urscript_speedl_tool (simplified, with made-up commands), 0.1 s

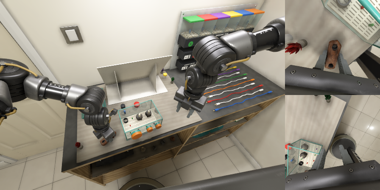R 186 460 301, 0 100 0, 81 0 -59, 41. L -178 614 248, 0 100 0, 71 0 -70, 33. Base. Head -9 49. Camera 1463, 0 75 66, 100 0 0

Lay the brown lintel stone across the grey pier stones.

right: speedl(in_tool([0.059, -0.003, 0.020, 0.00, 0.00, -0.09]), a=5)
right: rq_move(161)
left: speedl(in_tool([0.002, 0.001, -0.077, 0.00, 0.00, 0.00]), a=5)
left: rq_move(255)
set_base([0.000, 0.000, 0.00])
set_head([0.00, 0.00])
